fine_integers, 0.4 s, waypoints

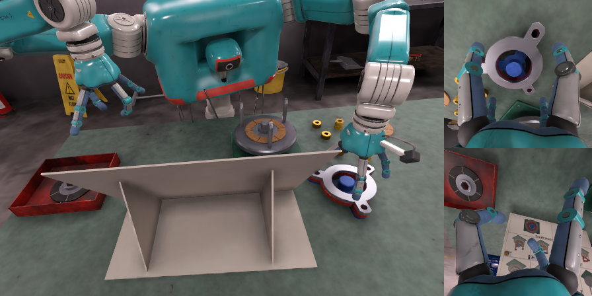R 326 -340 224, 0 0 -100, 75 66 0, 53, tips 0 -33 113, 92 0 112, 0 33 114, -96 0 108. L 578 130 72, -1 0 -100, 84 -54 -1, 126, tips 0 72 123, 72 0 124, 0 -72 123, -73 0 123. Base. Camera 854 -246 490, -74 21 -64, 34 94 -9
32602,-33964,22421,-12898,-28608,-6,5303,0,-3345,11348,9177,0,11240,0,3298,11351,-9639,0,10835,57814,12966,7174,-27508,-15095,91,12610,0,7220,12304,7220,0,12365,0,-7244,12293,-7299,0,12339,0,0,0

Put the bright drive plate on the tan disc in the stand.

32610,-33962,22417,-12895,-28607,-5,5302,0,-3351,11347,9511,0,10917,0,3372,11339,-9575,0,10862,57896,12956,2938,-27527,-15106,-28,12610,0,7199,12352,7172,0,12446,0,-7251,12287,-7290,0,12345,5,-2,-3
